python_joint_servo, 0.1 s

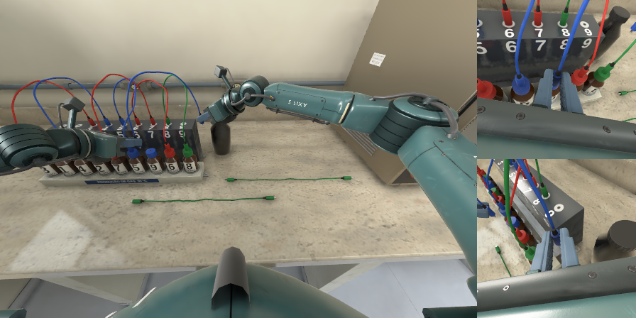R joints 94 18 -91 78 -85 33 -2, 601 99 218, 41 74 -53, 88 -48 0, 12. L joints 109 83 -112 123 -119 33 35, 516 297 185, 80 -31 -52, -36 -93 0, 12. Torso joints 435. Base. Camera 113 -3 461, 75 -2 -66, -3 -100 0
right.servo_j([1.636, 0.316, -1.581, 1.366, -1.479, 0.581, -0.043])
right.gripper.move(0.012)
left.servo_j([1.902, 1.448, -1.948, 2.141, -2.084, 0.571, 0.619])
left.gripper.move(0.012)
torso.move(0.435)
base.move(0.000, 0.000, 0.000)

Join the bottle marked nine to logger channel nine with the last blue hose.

right.servo_j([1.606, 0.158, -1.549, 1.156, -1.442, 0.589, -0.135])
right.gripper.move(0.000)
left.servo_j([1.869, 1.408, -1.948, 2.113, -2.152, 0.538, 0.696])
left.gripper.move(0.000)
